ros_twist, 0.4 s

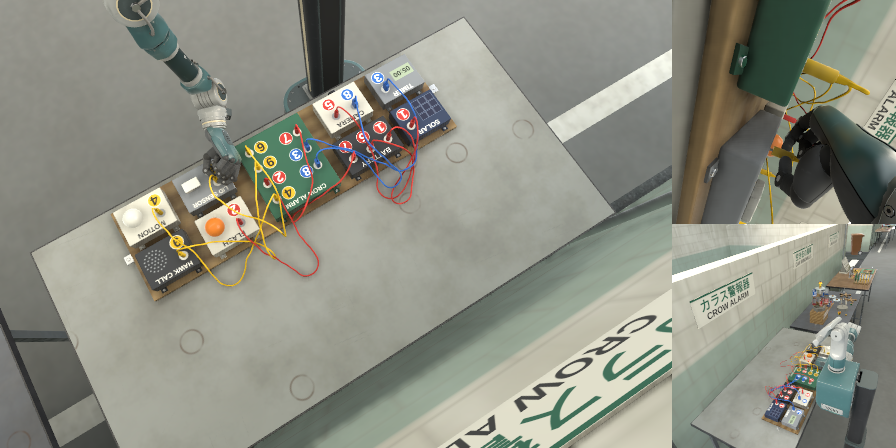R 312 -566 55, 46 -81 -35, 87 50 0, 0, tips 15 36 105, 19 56 108, 7 45 62, -10 43 56, -22 42 51. Base. Camera 805 -498 1187, -20 12 -97, 52 86 0

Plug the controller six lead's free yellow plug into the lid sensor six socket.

twist: {linear: {x: 0.001, y: -0.002, z: -0.004}, angular: {x: 0.00, y: 0.00, z: 0.00}}
gripper: {position: 0.000}
thumb: {thumb_x: 0.000, thumb_y: 0.000, thumb_z: 0.000}
index: {index_x: 0.000, index_y: 0.000, index_z: 0.000}
middle: {middle_x: 0.000, middle_y: 0.000, middle_z: 0.000}
ring: {ring_x: 0.000, ring_y: 0.000, ring_z: 0.000}
little: {little_x: 0.000, little_y: 0.000, little_z: 0.000}
cmd_vel: {linear: {x: 0.000, y: 0.000}, angular: {z: 0.000}}
